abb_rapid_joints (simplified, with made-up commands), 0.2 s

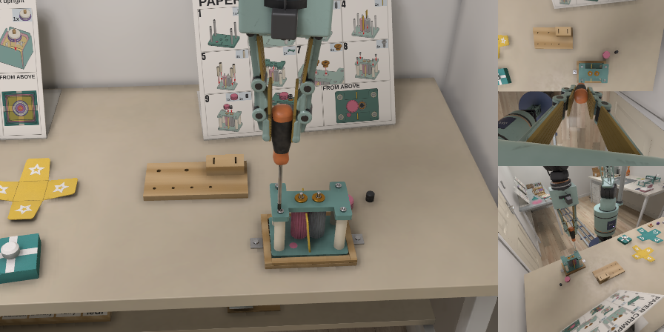R joints 52 26 95 0 58 -44, 489 -594 287, 0 0 -100, -14 -99 0, 29. Torso joints 46. Base. Camera -322 -510 869, 77 -3 -63, -5 -100 0
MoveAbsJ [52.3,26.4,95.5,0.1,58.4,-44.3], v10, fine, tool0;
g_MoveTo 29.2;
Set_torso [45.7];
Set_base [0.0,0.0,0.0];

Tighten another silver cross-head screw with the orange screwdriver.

MoveAbsJ [52.4,26.4,95.5,-0.1,58.1,-65.8], v20, fine, tool0;
g_MoveTo 20.3;
Set_base [-0.2,0.0,0.0];
